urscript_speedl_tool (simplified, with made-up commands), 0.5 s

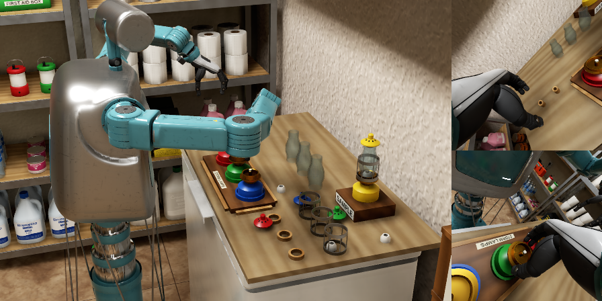R 22 837 1700, 0 100 0, -71 0 70, 60, tips 15 9 124, 21 84 125, 4 84 125. L -71 738 2006, 0 100 0, -98 0 -17, 68, tips 15 -5 125, 21 -88 126, 4 -88 125. Base. Camera 957, -1 44 90, 100 2 0

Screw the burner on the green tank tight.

right: speedl(in_tool([0.001, -0.003, 0.004, -0.01, -0.01, -1.30]), a=5)
right: rq_move(136)
right: set_thumb([0.000, 0.015, 0.000])
right: set_index([0.000, -0.018, 0.000])
right: set_middle([0.000, -0.018, 0.000])
left: speedl(in_tool([0.000, 0.000, 0.000, 0.00, 0.00, 0.00]), a=5)
left: rq_move(75)
left: set_thumb([0.000, 0.000, 0.000])
left: set_index([0.000, 0.000, 0.000])
left: set_middle([0.000, 0.000, 0.000])
set_base([0.000, 0.000, 0.000])
